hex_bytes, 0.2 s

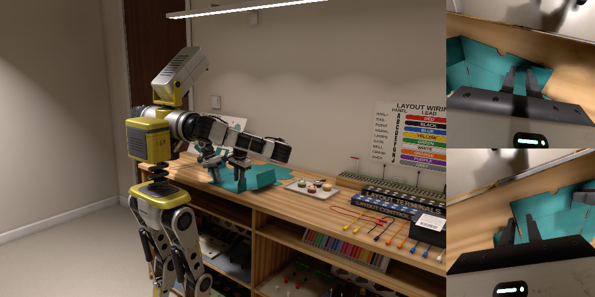R 72 581 1561, -2 99 15, -68 -13 72, 24. L -37 621 1674, 29 94 -17, -65 32 69, 21. Base. Camera 647, 0 26 97, 100 1 0

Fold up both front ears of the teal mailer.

80A8F286C7037ED815BD0800800800800800800D12800800800
